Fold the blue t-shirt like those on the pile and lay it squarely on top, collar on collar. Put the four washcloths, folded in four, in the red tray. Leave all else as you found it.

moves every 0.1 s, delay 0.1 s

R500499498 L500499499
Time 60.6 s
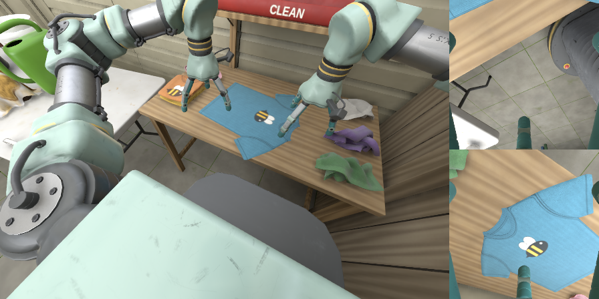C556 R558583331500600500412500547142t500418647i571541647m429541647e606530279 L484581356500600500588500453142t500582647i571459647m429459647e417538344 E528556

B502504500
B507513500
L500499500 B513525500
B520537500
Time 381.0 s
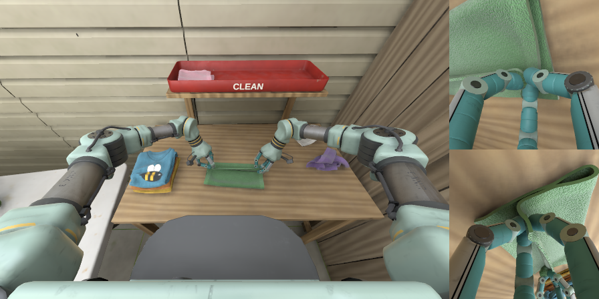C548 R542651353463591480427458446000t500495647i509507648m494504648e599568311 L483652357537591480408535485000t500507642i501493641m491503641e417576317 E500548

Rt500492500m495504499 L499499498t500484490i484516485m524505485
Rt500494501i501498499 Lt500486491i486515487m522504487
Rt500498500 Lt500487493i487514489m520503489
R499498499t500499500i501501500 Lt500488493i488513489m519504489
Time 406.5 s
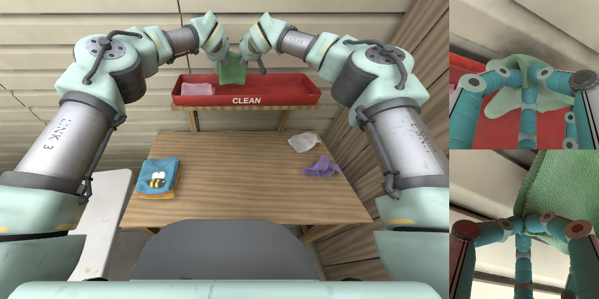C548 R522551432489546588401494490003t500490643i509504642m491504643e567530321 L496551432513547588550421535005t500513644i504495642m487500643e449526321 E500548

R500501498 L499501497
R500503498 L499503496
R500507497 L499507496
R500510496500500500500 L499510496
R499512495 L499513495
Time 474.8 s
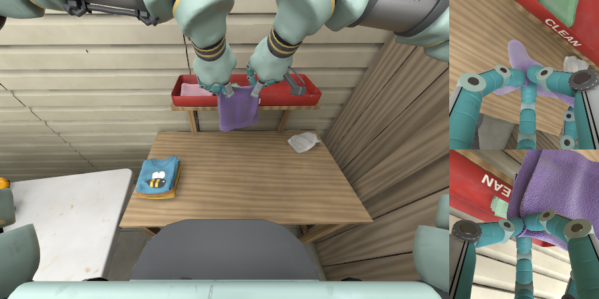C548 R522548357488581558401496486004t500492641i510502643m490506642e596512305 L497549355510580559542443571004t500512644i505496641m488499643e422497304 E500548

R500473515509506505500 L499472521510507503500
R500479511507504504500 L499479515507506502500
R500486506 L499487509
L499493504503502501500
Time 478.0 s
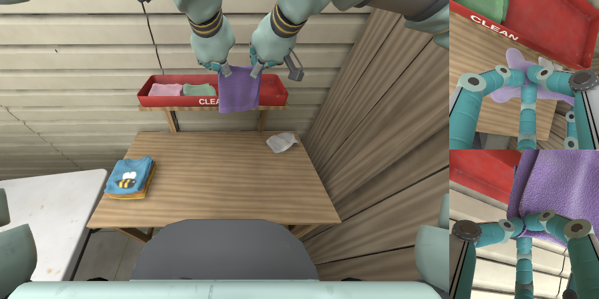C548 R522539363488574566401491493004t500492641i510502643m490506642e595510303 L497539363513574566550437560004t500512644i505496641m488499643e422495302 E500548

hold
hold
hold
R499498503501500500500 L499498504501500500500
R499498509502500500500 L499497509502500500500
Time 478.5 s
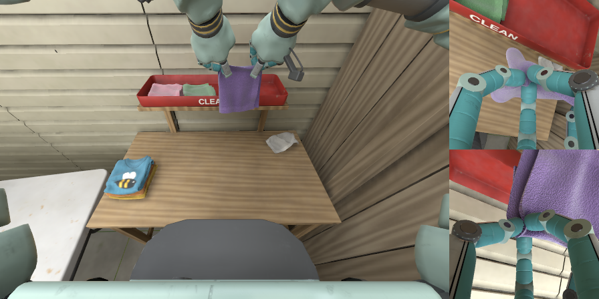C548 R522539363488574566401491493004t500492641i510502643m490506642e595510303 L497539363513574566550437560004t500512644i505496641m488499643e422495302 E500548

R499497518503500500500 L499497518503500500500
R499497525505500500500 L498497525504500500500
R498496532506500500500 L498497533506500500500
R498497537507500500500 L498497538507500500500
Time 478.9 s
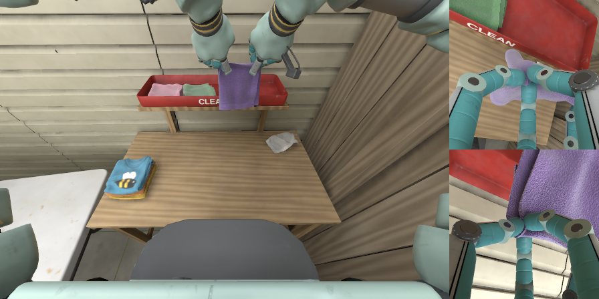C548 R522539368488572568401491492004t500492641i510502643m490506642e594511305 L497539368513572568550436558004t500512644i505496641m488499642e423496303 E500548

R498497540508500500500 L497497541508500500500
R498498541509500500500 L497498541508500500500
R498498541509500500500 L497498542508500500500
R498499541508500499500 L497499542508500500500
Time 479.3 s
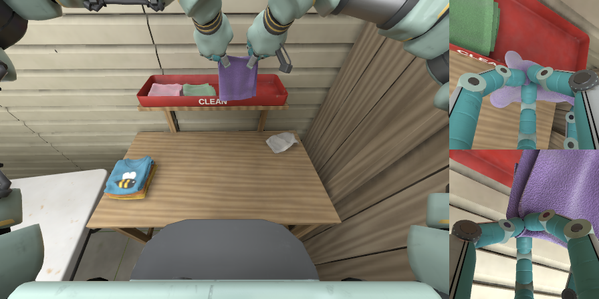C548 R522538381488567574401492492003t500492641i510502643m490506642e591514308 L496538381513567573550432553004t500512644i505496641m488500642e425500306 E500548

R498500542507500499500 L498499542508500500500
R498500542507500500500 L498501542507500500500
R498502543507500500500 L497502542507500500500
R498503543507500500500 L497504543506500500500
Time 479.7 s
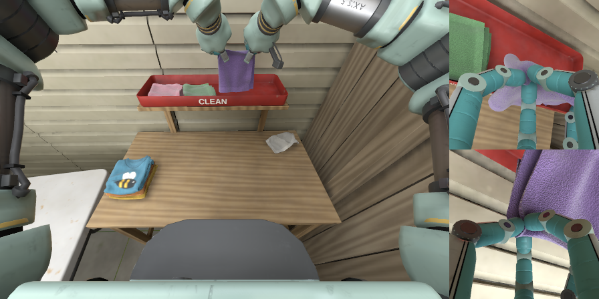C548 R521538395489561579401493491003t500492641i510502643m490506642e586518312 L496538395513561578550428548004t500512644i505496641m488500642e428505311 E500548

R498506543506500500500 L497505543506500500500
R498507542506500500500e475516514 L497507543506500500500
R498509541506500500500 L497509541506500500500
R498511540506500500500 L498510540506500500500
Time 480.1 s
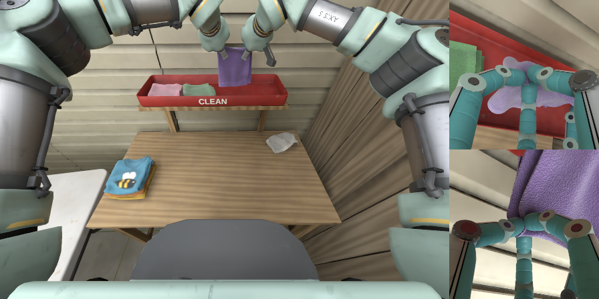C548 R521540409488556582401493491003t500492641i510502643m490506642e580524316 L495540410513556582550425543004t500513644i505496641m488500642e433512315 E500548

R499512538506500500500 L498511538506500500500
R500514535506500500500 L499513536506500500500
R500517531505500500500 L499517531505500500500
R501519526504501500500 L499519526505500500500
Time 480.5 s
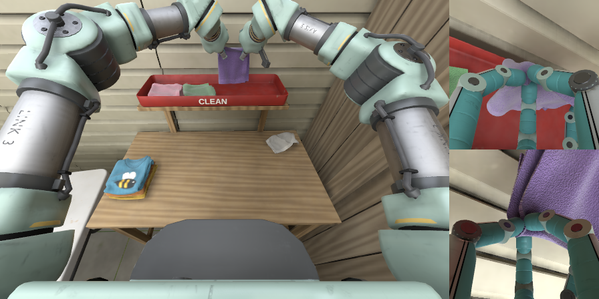C548 R520544423488551585401494490003t500492641i510502643m490505642e572529320 L495544423513551585550423539004t500513644i505496641m488500642e440520319 E500548

R500517520504501500500 L499518519
R500514513 L499514513503500500500
R500509506502500500500 L499508506
L499504501
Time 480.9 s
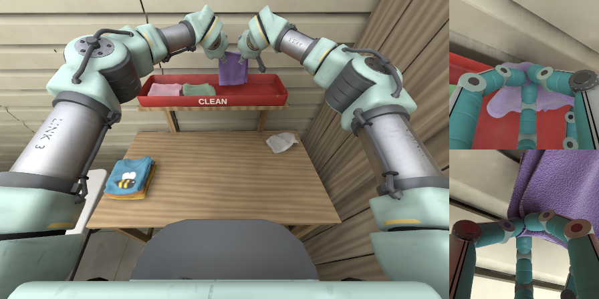C548 R520550431489547587401495490003t500492641i510502643m490505642e567535322 L495550431513548587550421536004t500513644i505496641m488500642e446527321 E500548

hold
hold
hold
hold
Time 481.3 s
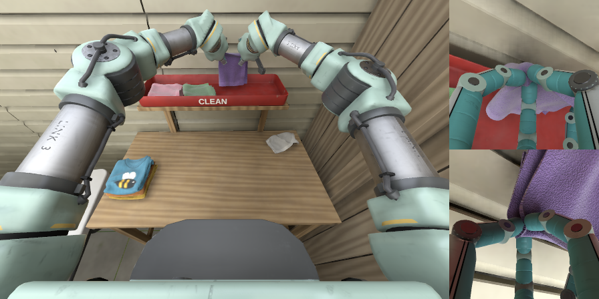C548 R520551432489547588401495490003t500492641i510502643m490505642e567536322 L495551432513547587550421535004t500513644i505496641m488500642e446528322 E500548

hold
R500501498 L500501497
R501503498 L500503497
R501506497 L501507497501499499500
R502509497 L501510496
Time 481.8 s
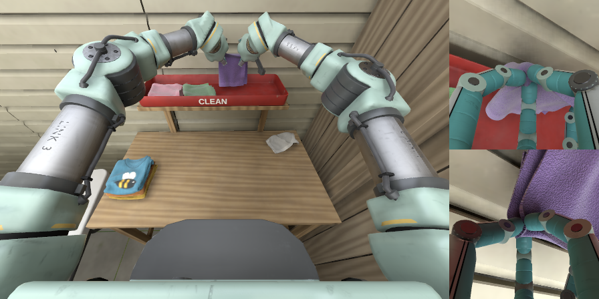C548 R520552432489547588401495490003t500492641i510502643m490505642e567536322 L495552432513547587550421535004t500513644i505496641m488500642e447529322 E500548

R502512496 L501512495
R502513495 L501513494
R501513493499500500500 L500513493499500500500
R501512491497500500500 L499512490497500500500
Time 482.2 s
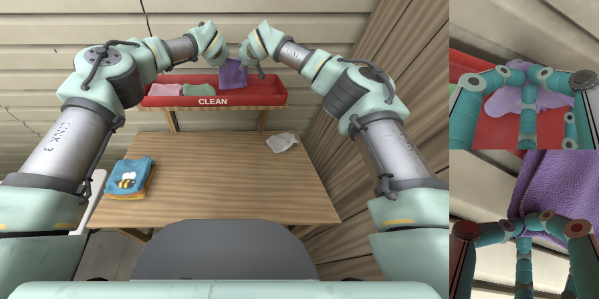C548 R521556431489547588401495490003t500492641i510502643m490505642e568539322 L496556431513546588549420535004t500513644i505496641m488500642e445530322 E500548

R500511488496500500500 L499511487496500500500
R500509485495500500500 L498510484495500500500
R500508482495500500500 L499509482495500500500
R500508482494500500500 L499508482494500500500
